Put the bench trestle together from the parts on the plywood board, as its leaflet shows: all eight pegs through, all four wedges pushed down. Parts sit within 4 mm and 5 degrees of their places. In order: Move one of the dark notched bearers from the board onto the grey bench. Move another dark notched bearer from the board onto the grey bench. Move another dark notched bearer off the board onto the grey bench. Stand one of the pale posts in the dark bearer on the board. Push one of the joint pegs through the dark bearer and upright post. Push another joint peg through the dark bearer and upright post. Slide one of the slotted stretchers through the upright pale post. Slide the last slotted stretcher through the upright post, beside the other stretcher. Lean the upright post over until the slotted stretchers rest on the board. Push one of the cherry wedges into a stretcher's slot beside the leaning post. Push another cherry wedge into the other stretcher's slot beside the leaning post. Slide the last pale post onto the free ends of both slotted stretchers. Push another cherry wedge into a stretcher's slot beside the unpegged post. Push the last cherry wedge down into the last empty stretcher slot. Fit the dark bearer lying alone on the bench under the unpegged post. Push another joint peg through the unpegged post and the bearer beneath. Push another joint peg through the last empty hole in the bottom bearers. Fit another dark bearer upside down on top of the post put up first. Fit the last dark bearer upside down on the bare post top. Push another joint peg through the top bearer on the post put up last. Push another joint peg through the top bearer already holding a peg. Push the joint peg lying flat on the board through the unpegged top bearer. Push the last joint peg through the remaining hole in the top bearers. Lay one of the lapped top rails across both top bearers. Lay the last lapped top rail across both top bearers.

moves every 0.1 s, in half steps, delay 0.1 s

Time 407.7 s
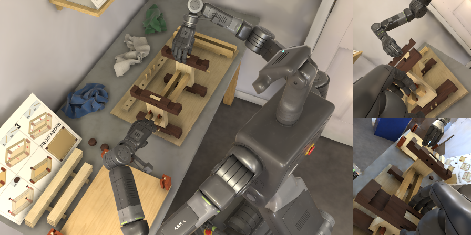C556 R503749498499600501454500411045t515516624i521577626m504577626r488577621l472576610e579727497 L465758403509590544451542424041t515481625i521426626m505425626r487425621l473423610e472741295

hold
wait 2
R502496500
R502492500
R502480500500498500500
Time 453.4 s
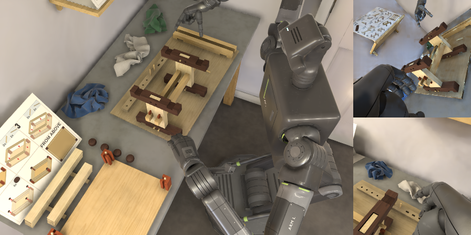C556 R504730520479592467405489531071t515488623i515606624m507544574r490540566l479539559e610661527 L497740378475590537519542411041t515481625i521426626m505425626r487425621l473423610e556744288

R462478501526448524500e504590566
R460476499528446528500e494596565
R458474495526448530500e486594557
R457474491526450532500e475590550
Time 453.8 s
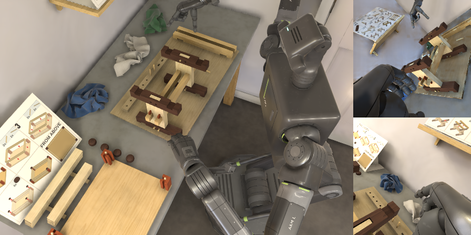C556 R497726520472593474405470493071t515488623i515606624m507544574r490540566l479539559e609679539 L497740378475590537519542411041t515481625i521426626m505425626r487425621l473423610e556744288

R459474489526456530500e471578538
R465474488522462527500e470564530
R473480488517472521500
R481484491511482515500
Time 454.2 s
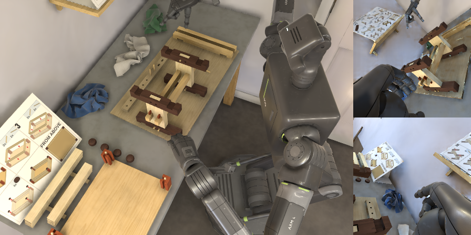C556 R490721518462590479418456464071t515488623i515606624m507544574r490540566l479539559e604692546 L497740378475590537519542411041t515481625i521426626m505425626r487425621l473423610e556744288

hold
hold
R500498498500500500500
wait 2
R494508506502494504500t500503501i500491502
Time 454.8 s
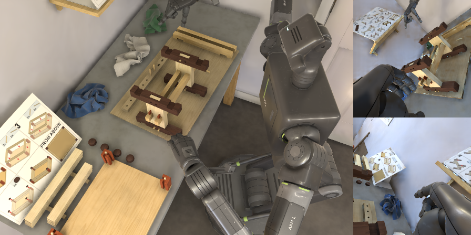C556 R488720518459589480421455459071t515488623i515606624m507544574r490540566l479539559e603693546 L497740378476590537519542411041t515481625i521426626m505425626r487425621l473423610e556744288

R489518519506488506500t500509501i500485502
R479536540513478511500t500511501i500484501
R472550554517470515500t500512500i500489500
R464566561521460521500t500511500i500489500
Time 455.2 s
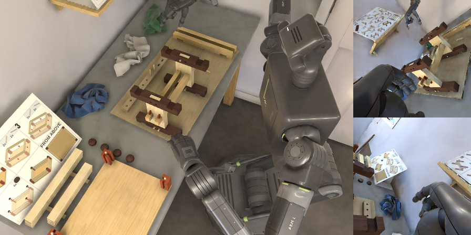C556 R486725523457588481428453449053t515498625i515589625m507544574r490540566l479539559e598701549 L497740378475590537519542411041t515481625i521426626m505425626r487425621l473423610e556744288

R462574559524454524500t500512500i500488500
R461578545526452526500t500512500i500489500
R462578527528452526500t500511500i500488500
R463578511528452524500t500510500i500488500
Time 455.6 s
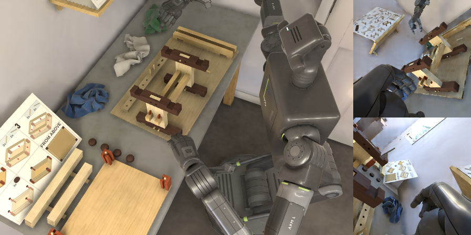C556 R478739534448583479455453424031t515513624i515575626m507544574r490540566l479539559e585711550 L497740378476590537519542411041t515481625i521426626m505425626r487425621l473423610e556744288

R462578501528452524500t500509500i500494500
R462578497528452524500t500510500i500495500
R464578496528452526500t500501499i500496499
R465578488526452526500t501510497i502486496m500500499r500501498l500500499
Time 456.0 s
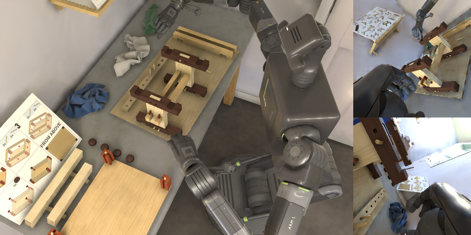C556 R471755534442578476491464407015t515525625i515566626m507544574r490540566l479539559e568721548 L497740378476590537519542411041t515481625i521426626m505425626r487425621l473423610e556744288

R464578478526452524500t500504500i500499500m499500500r500501500l501500500
R465578460528454524500t500502501r500500501
R466576444528454524500t500500502m500500501l500500501
R471568434526458522500t500501500
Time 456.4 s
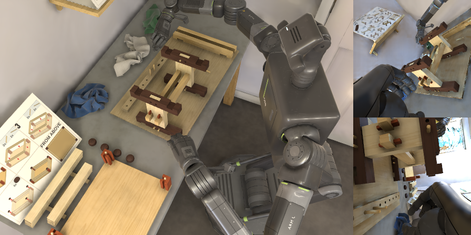C556 R463771529438572469526482405010t515528624i515562625m506544574r490540566l479539559e553730541 L497740378476590537519542411041t515481625i521426626m505425626r487425621l473423610e556744288

R475558434521462521500t500501500i500502500
R483542449515472515500
R490530465511480509500i500501500
R495512482
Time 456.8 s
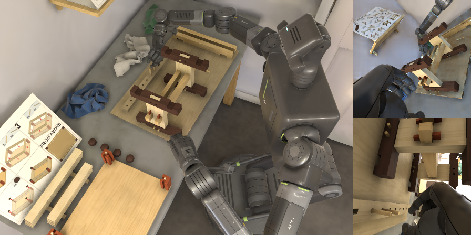C556 R459782517437568463549498413010t515529624i515564625m507544574r490540566l478539560e546734536 L497740378476590537519542411041t515481625i521426626m505425626r487425621l473423610e556744288

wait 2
R502498500
hold
R502500500
R502506500
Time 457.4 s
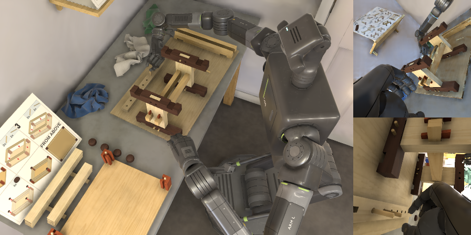C556 R458783516437568463551500414010t515529624i515564625m507544574r490540566l478539560e545734535 L497740378476590537519542411041t515481625i521426626m505425626r487425621l473423610e556744288

R504514500
R504522500
R504524500
R504518500
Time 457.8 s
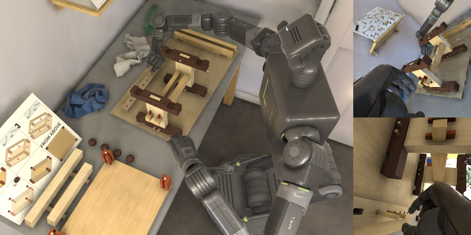C556 R459786516437568462551500414010t515529624i515564625m507544574r490540566l478539560e545736535 L497740378476590537519542411041t515481625i521426626m505425626r487425621l473423610e556744288

R502510498
R502504498
hold
hold
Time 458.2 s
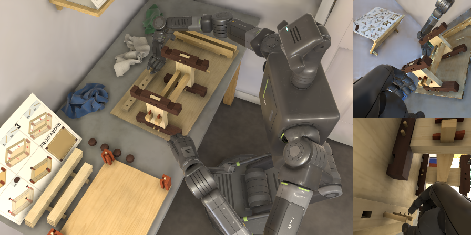C556 R459789516437568462551500414010t515529624i515564625m507544574r490540566l478539560e545737534 L497740378476590537519542411041t515481625i521426626m505425626r487425621l473423610e556744288

hold
hold
hold
R504494498e502492506
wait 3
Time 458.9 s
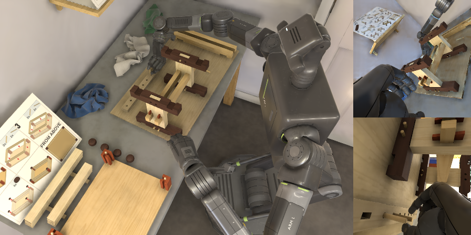C556 R459789516437568463551500414010t515529624i515564625m507544574r490540566l478539560e545736535 L497740378476590537519542411041t515481625i521426626m505425626r487425621l473423610e556744288

Rt500503500i500498500
Rt500505500i500495500
Rt500505500
Rt500505500i501495500
Rt500505500i501495500
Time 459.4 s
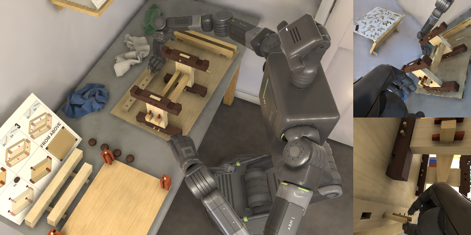C556 R459789516437568463551500414003t515534625i516560625m507544574r490540566l478539560e545736535 L497740378476590537519542411041t515481625i521426626m505425626r487425621l473423610e556744288

Rt500505500i501495500
Rt500505500i500495500
Rt500504498i500496498r500500499l500500499
Rt501508497i501492497m500500497r500500497l501500498
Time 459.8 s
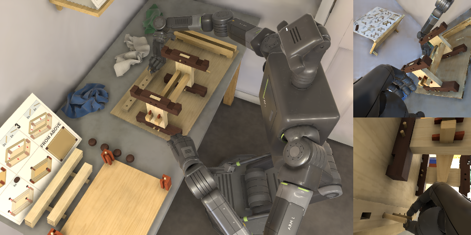C556 R459788516437568462551500414000t515537625i516557626m507544574r490540566l478539560e545736535 L497740378476590537519542411041t515481625i521426626m505425626r487425621l473423610e556744288

Ri501492496l501500497
Rt501509497i502491497m500500497r500500497
Rm500500497r500500497l501500497
Rm500500497r500500497
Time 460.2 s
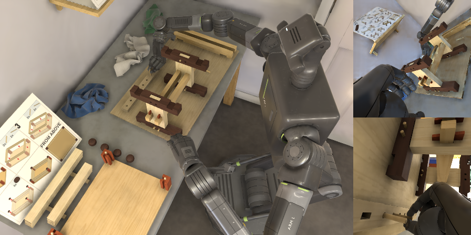C556 R459789516437568462551500414000t515538624i516556625m507544571r490540563l479539557e545736535 L497740378476590537519542411041t515481625i521426626m505425626r487425621l473423610e556744288

Ri501491497m500500497r500500497l501501498
Rm500500497r500500497l500500498
hold
R502494500m500500497r500501497l500500498
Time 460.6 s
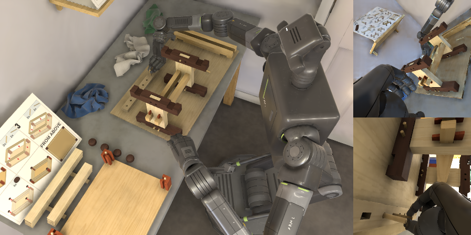C556 R459789516437568462551500414000t515538624i516556625m507544567r490540559l479539554e545736535 L497740378476590537519542411041t515481625i521426626m505425626r487425621l473423610e556744288

R502490500
R502480500m500500497l500501499
R502470498
R500460494m500501498r499501499l500501499
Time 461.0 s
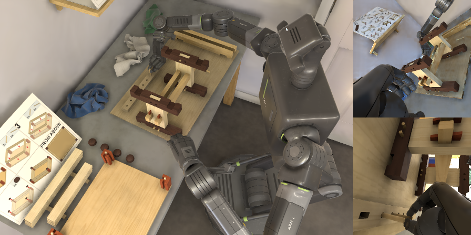C556 R459786516437568463551500414000t515538624i516556625m507544564r491541557l479540552e546735536 L497740378476590537519542411041t515481625i521426626m505425626r487425621l473423610e556744288

R495454488
R482450475
R465446458r500502499l500501500
R446444438
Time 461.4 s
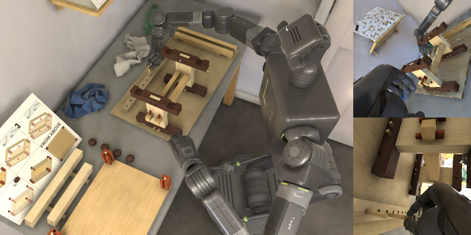C556 R458779514437568463551500414000t515538624i516556625m507545563r490542556l478541551e546733537 L497740378476590537519542411041t515481625i521426626m505425626r487425621l473423610e556744288

R428442419e437482460
R422440409e428478451
R424436407498502498500e428474445
R440426414495508490500
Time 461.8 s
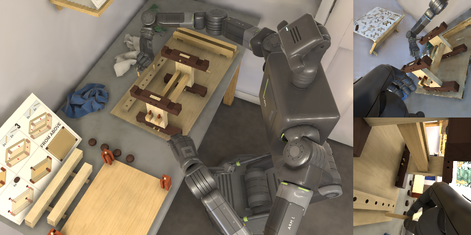C556 R443767498438568462551500414000t515538624i516556625m507545563r490543556l478542551e532728527 L497740378476590537519542411041t515481625i521426626m505425626r487425621l473423610e556744288

R463412420493516480500
R496398436488522473500
R527390452484528465500
R555394478481532459500e537460544
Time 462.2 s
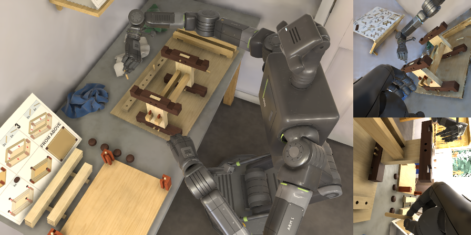C556 R437750483444575465541488409000t515538624i516556625m507545563r490543556l478542551e528722524 L497741377476590537519542411041t515481625i521426626m505425626r487425621l473423610e556744288

R576406501481534455500
R594422522481532455500
R607434537481532455500
R609442545481530459500
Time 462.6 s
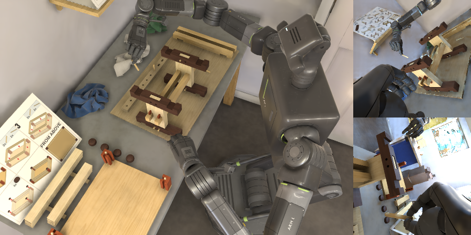C556 R453733484460585466513468406000t515538624i516556625m507545563r490543556l478542551e541716536 L497740377476590537519542411041t515481625i521426626m505425626r487425621l473423610e556744288

R603450545483528463500
R585458536486522469500
R562470526488514477500
R535482514493508486500
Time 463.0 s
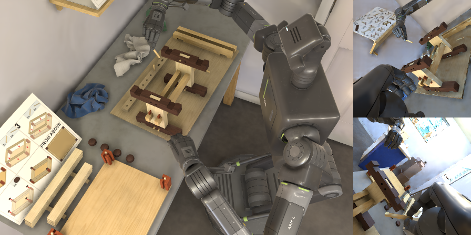C556 R472724492474589463488459410000t515538624i516556625m507545563r490543556l478542551e557714544 L497740378476590537519542411041t515481625i521426626m505425626r487425621l473423610e556744288

R514492505
R504496500
hold
hold
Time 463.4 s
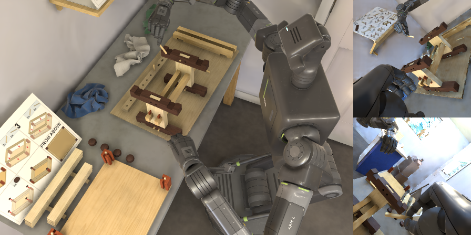C556 R475722493477589461484457411000t515538624i516556625m507545563r490543556l478542551e558714545 L497740378476590537519542411041t515481625i521426626m505425626r487425621l473423610e556744288

hold
B499499499
B494494492
B485485479
R506498506500500500500 L506496504500500500500 B474474465
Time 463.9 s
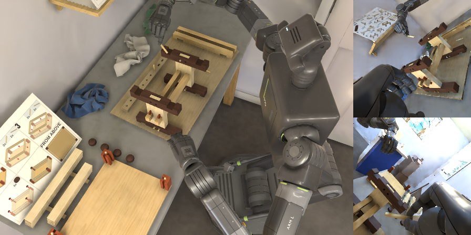C556 R479723497476590463482458411000t515538624i516556625m507545563r490543556l478542551e564714549 L497741381477590538517542411041t515481625i521426626m505425626r487425621l473423610e556744291

B464465454
B458460447
L506496506 B457459444
B460462447
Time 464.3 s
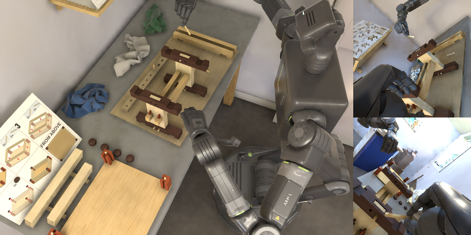C556 R506723526472589465471458414000t515538624i516556625m507545563r490543556l478542551e591714562 L510740409482590540505542409041t515481625i521426626m505425626r487425621l473423610e555744307

B467468456
B476477468
B487487483
R492500495
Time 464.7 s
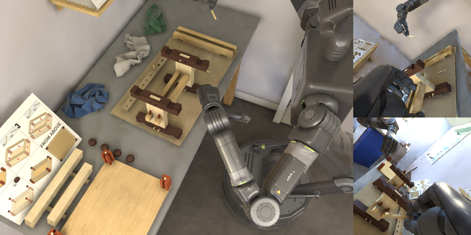C556 R534722548467589469461457418000t515538624i516556625m507545563r490543556l478542551e626714575 L524740431486590542495542409041t515481625i521426626m505425626r487425621l473423610e557744328

hold
hold
hold
hold
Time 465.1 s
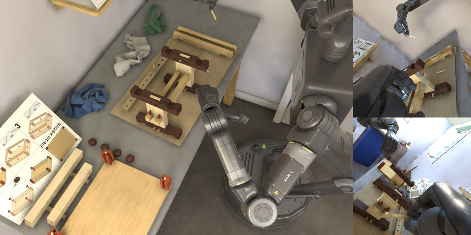C556 R532723547468590469461458418000t515538624i516556625m507545563r490543556l478542551e626714575 L522741430487590542495542409041t515481625i521426626m505425626r487425621l473423610e556744328

hold
hold
hold
hold
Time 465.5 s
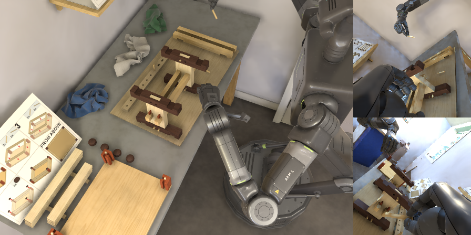C556 R533723548468589469461458418000t515538624i516556625m507545563r490543556l478542551e626714575 L523740430486590542495542409041t515481625i521426626m505425626r487425621l473423610e556744328

R498502494496506498500
R495504490492512497500
R491510483485522493500
R486516477479530489500
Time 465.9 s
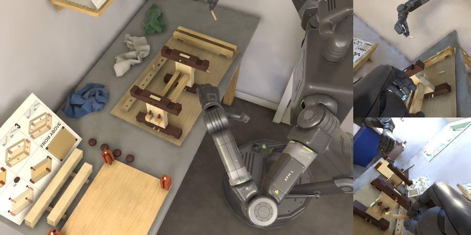C556 R532723546468589468456456422000t515538624i516556625m507545563r490543556l478542551e627714575 L523740430487590542495542409041t515481625i521426626m505425626r487425621l473423610e556744328

R484522469473540486500
R482524467471546486500
R479526463469548486500
R479526463469548486500
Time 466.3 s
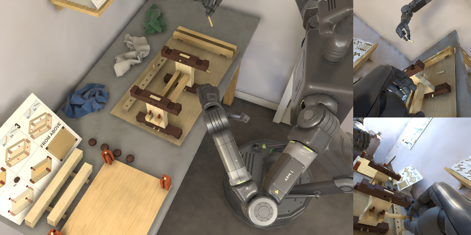C556 R528729539466585460430448450000t515538624i516556625m507545563r490543556l478542551e635715576 L523740430487590542495542409041t515481625i521426626m505425626r487425621l473423610e556744328

R479528463469548484500
R480526465469548484500
R482524467471544486500
R484520471473540488500
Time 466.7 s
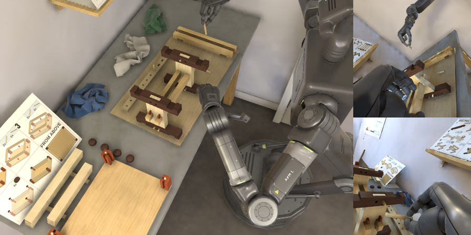C556 R524734533461580455414450485000t515538624i516556625m507545563r490543556l478542551e638715576 L523740430486590542495542409041t515481625i521426626m505425626r487425621l473423610e556744328

R486518473475536490500
R486516473477534490500
R488516473479532489500
R486518473477534490500
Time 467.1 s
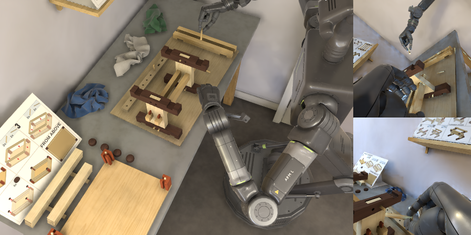C556 R521738527456576452411457513000t515538624i516556625m507545563r490543556l478542551e636715576 L523740430486590542495542409041t515481625i521426626m505425626r487425621l473423610e556744328

R484522471475538488500t502508498e474526500
R480524469473542486500
R480528469473542488500
R482530471477536490500
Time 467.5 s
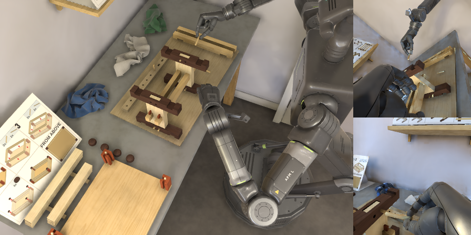C556 R517743521450572451415469542000t516538625i516556625m507545563r490543556l478542551e630721575 L523740430486590542495542409041t515481625i521426626m505425626r487425621l473423610e556744328

R486530475486524495500
R491528481492512497500
R495524486496506498500
R498516494
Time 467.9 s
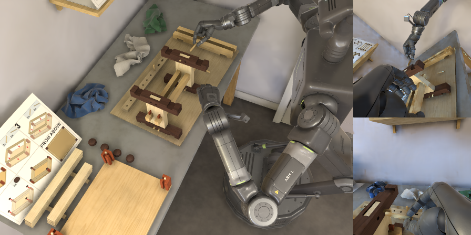C556 R515748518447570452419475554000t516538625i516556625m507545563r490543556l478542551e625725574 L523740430487590542495542409041t515481625i521426626m505425626r487425621l473423610e556744328

R500508496
hold
hold
hold
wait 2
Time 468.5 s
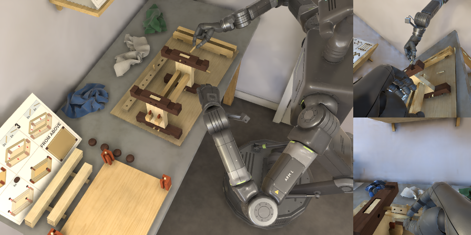C556 R515750517447570452420476554000t516538625i516556625m507545563r490543556l478542551e623726574 L523740430486590542495542409041t515481625i521426626m505425626r487425621l473423610e556744328

R500500502
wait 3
R500500498500498500500
R498500494502496500500
R493502490502492498500
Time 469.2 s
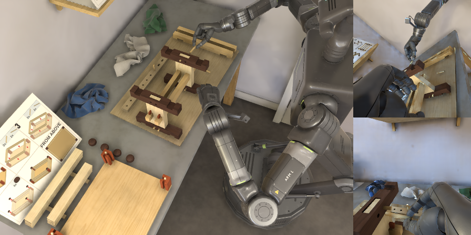C556 R514750517447570452419476553000t516538625i516556625m507545563r490543556l478542551e623726574 L523740430486590542495542409041t515481625i521426626m505425626r487425621l473423610e556744328

R491502487504490498500
R493502488504490498500
R495502490
R498500496500496500500
